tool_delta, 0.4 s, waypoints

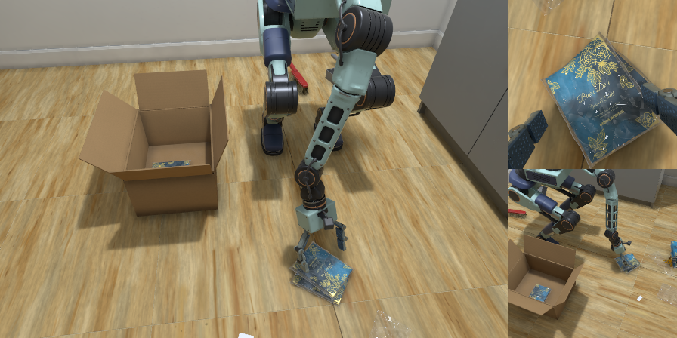R 206 893 531, 22 91 -36, -85 0 -52, 125. Camera 951, 0 70 71, 100 0 0

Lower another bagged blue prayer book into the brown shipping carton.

R494501503507502485513
